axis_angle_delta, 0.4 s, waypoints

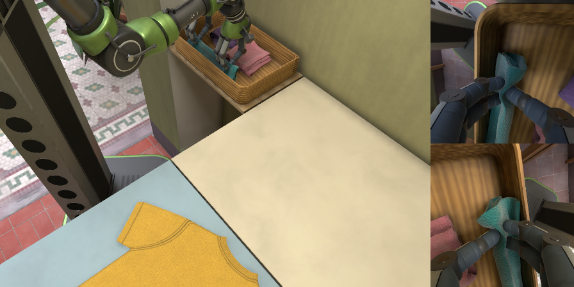R 443 104 78, -19 -22 -96, -83 -48 28, 3, tips 0 -12 144, 12 9 146, -12 8 146. L 346 237 78, -25 -18 -95, 77 56 -31, 1, tips 0 13 144, 12 -5 146, -12 -6 146. Base. Camera 371 -734 776, 2 61 -79, 100 -4 0

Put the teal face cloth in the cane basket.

right position: 2.1 1.5 -4.0; rotation: 0.98 -0.18 -0.07 3.7; gripper: 0.0; thumb: 0.0 0.9 -0.3; index: 0.0 -0.7 -0.3; middle: 0.0 -0.7 -0.3
left position: 2.1 1.6 -4.0; rotation: 0.63 -0.78 0.00 2.7; gripper: 0.0; thumb: 0.0 -1.1 -0.4; index: 0.0 0.7 -0.3; middle: 0.0 1.0 -0.4
base: 0.0 0.0 0.0
